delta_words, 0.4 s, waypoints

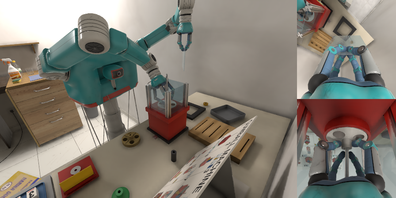R 73 302 577, 40 79 -47, 90 -43 4, 24, tips 0 -25 122, 25 0 122, 0 12 117, -11 0 117. L 188 100 782, 0 100 0, -59 0 81, 2, tips 0 8 122, 8 0 122, 0 -7 122, -7 0 122. Base. Camera 484, -3 45 89, 100 7 0

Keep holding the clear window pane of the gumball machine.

R right 0 open 22t500494501i506500501m500516505r482500505 L right 0 close 2t500487491i472494476m500530475r526493479
